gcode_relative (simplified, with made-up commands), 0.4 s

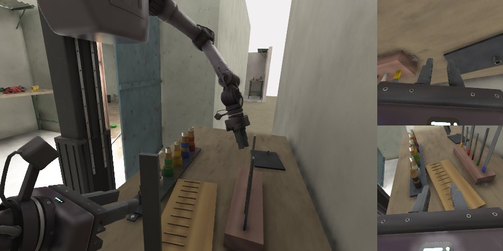R 305 -294 161, 16 91 -37, 98 -18 0, 38. L 475 252 86, 35 -17 -92, 44 90 0, 27. Base. Camera 505 -512 379, -33 90 -28, 94 34 2

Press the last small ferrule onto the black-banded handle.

T1 G91 G1 X0.1 Y0.3 Z0.1
T2 G91 G1 X60.0 Y71.2 Z-16.1 A-0.1 B-0.1 C3.5 S26.6
